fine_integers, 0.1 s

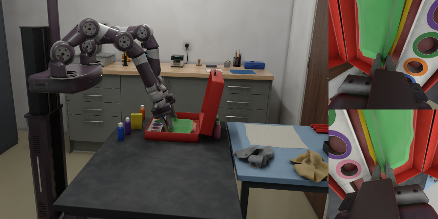R 535 -34 46, 38 -1 -92, 92 -1 38, 17. L 540 165 48, 45 -2 -89, -89 1 -45, 17. Base. Camera 668 -1562 586, -10 96 -28, 99 11 1
53508,-3360,4566,20183,19894,3913,1679,54019,16491,4752,-19569,19851,-4826,1663,0,0,0

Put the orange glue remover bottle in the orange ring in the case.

53453,-3396,4773,20186,19892,3909,1679,53845,16401,4943,-19573,19852,-4821,1662,2,10,1
